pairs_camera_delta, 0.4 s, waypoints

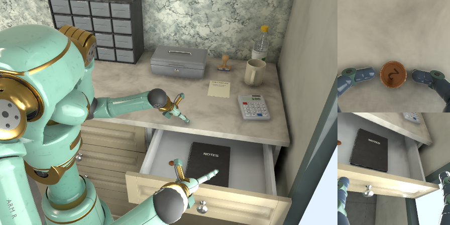R 70 157 711, 42 -13 90, 85 -29 -44, 83, tips 0 -50 96, 0 49 97. L 58 18 1085, 56 38 74, 54 51 -67, 31, tips 0 21 84, 0 -21 85. Camera 1562, 0 -80 -60

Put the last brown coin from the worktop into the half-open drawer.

R: position x=+0 y=+0 z=+0 rotation rx=-0.1 ry=+0.0 rz=+0.1 thumb thumb_x=+0 thumb_y=+0 thumb_z=+0 index index_x=+0 index_y=+0 index_z=+0 | L: position x=+0 y=+0 z=+0 rotation rx=-0.1 ry=-0.1 rz=+0.2 grip=-13 thumb thumb_x=+0 thumb_y=-5 thumb_z=+0 index index_x=+0 index_y=+8 index_z=+0
